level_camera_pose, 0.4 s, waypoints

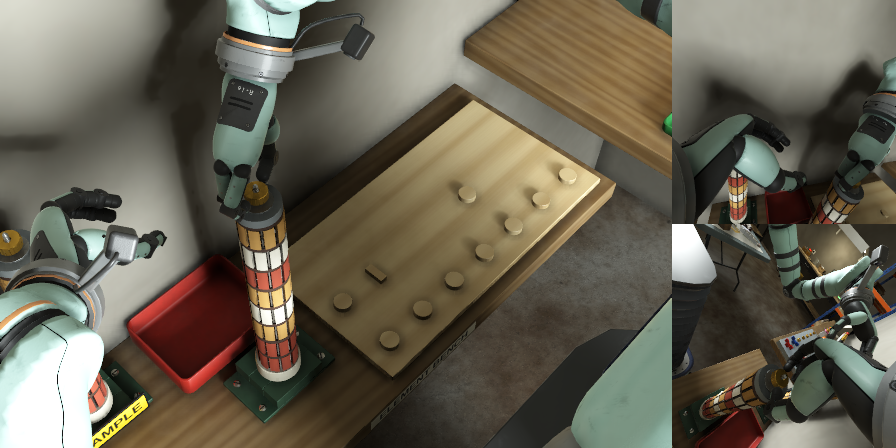R -85 624 520, 0 100 0, -39 0 -92, 15, tips 14 20 91, 15 59 92, 5 36 61. L -175 568 447, 51 58 64, 78 1 -63, 40, tips 13 -13 104, 18 -65 105, 4 -66 105. Base. Camera 949, -1 79 62, 100 2 0
R479656380500600500461500408015t500500500i500500500m500500500 L456642362551558564578501437040t500500500i500500500m500500500 B500500500

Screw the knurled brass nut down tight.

R479656380500600500501500400015t499500500m500500501 L456642362551557564578501437040t500501499
